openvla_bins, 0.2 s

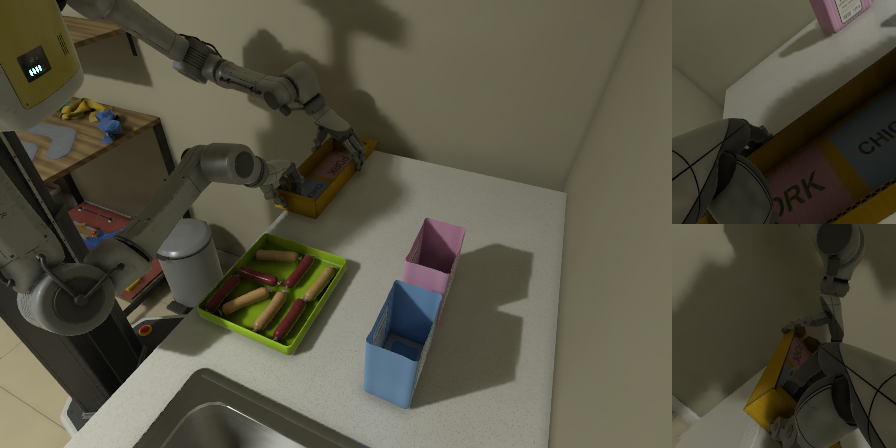R -120 -56 968, 25 68 69, 39 -73 56, 4, tips 17 43 132, 25 62 135, 6 63 135, -11 64 131. L -2 -174 1121, 1 77 64, -90 -27 34, 104, tips 9 12 130, 24 -123 129, 6 -118 132, -11 -118 128. Base. Camera 607, -1 -77 -64

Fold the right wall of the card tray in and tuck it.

120 137 116 129 126 127 1 128 129 127 128 127 127 128 127 128 128 128 128 120 137 117 128 128 128 248 128 128 128 129 127 128 128 128 128 128 128 128 128 128 128
